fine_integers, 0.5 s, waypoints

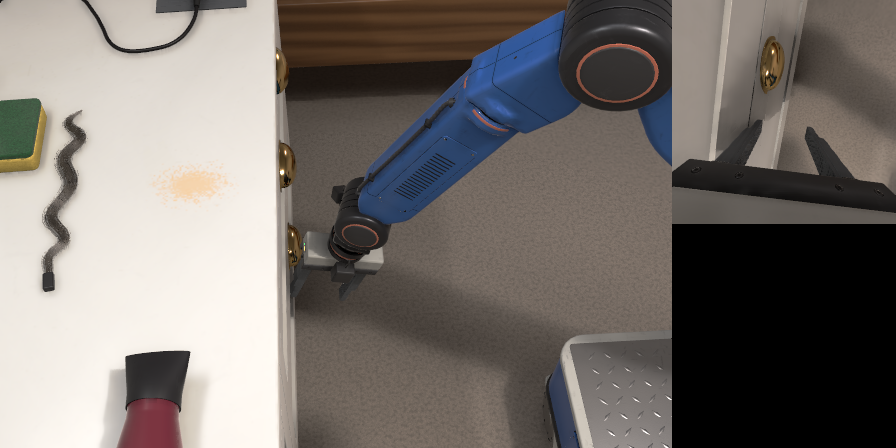R 513 685 306, 10 29 -95, 3 -96 -29, 80. Camera -262 676 1580, 59 -2 -81, -5 -100 -1
51340,68542,30635,-28470,-240,-1439,7964

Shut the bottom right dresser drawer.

51405,68837,30589,-28474,-275,-1390,7964
